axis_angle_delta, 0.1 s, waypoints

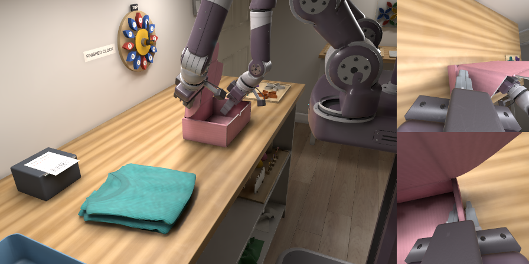R 478 -133 30, 58 -7 -81, -5 -100 5, 17. L 502 122 142, 42 -51 -75, -27 -86 43, 0. Base. Camera 46 940 492, 41 -80 -43, -89 -45 -3

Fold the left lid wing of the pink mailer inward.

right position: 0.1 -0.1 -0.3; rotation: -0.38 -0.64 -0.66 1.5; gripper: 1.4
left position: 0.0 -3.3 -0.1; rotation: -0.28 0.63 -0.72 0.4
base: 0.0 0.0 0.0
